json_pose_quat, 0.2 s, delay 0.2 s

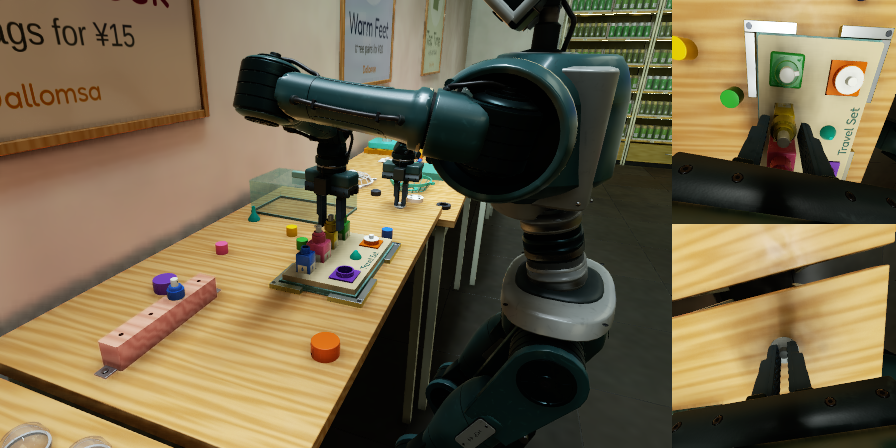R 390 -391 868, 0 0 -100, -99 -11 0, 10. L 404 16 933, 0 0 -100, -100 7 0, 35. Base. Camera -37 808 1283, 44 -82 -36, -88 -48 1
{"right": {"position": [0.390, -0.391, 0.868], "rotation": [0.002, -0.746, 0.666, -0.001], "gripper": 0.010}, "left": {"position": [0.404, 0.016, 0.933], "rotation": [0.002, -0.683, 0.730, 0.000], "gripper": 0.035}, "base": [0.000, 0.000, 0.000]}

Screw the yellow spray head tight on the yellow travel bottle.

{"right": {"position": [0.390, -0.391, 0.867], "rotation": [0.003, -0.745, 0.667, 0.000], "gripper": 0.007}, "left": {"position": [0.403, 0.016, 0.932], "rotation": [0.002, -0.678, 0.735, -0.001], "gripper": 0.023}}
